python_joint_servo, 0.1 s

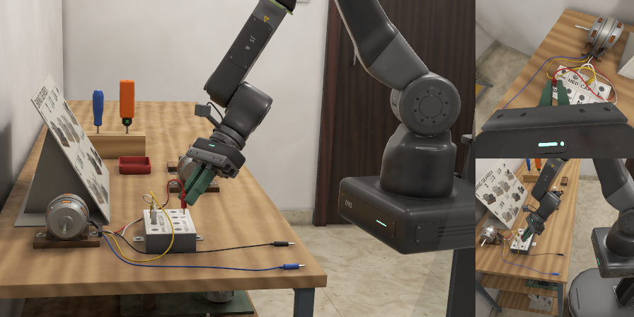R joints 23 44 106 97 30 -133, 524 -71 102, 64 26 -72, 36 -93 -1, 9. Torso joints 508. Camera 896 1153 484, -35 -91 -23, -94 35 4
arm.servo_j([0.402, 0.767, 1.847, 1.686, 0.515, -2.313])
arm.gripper.move(0.009)
torso.move(0.508)

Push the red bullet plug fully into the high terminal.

arm.servo_j([0.417, 0.828, 1.833, 1.798, 0.548, -2.460])
arm.gripper.move(0.000)
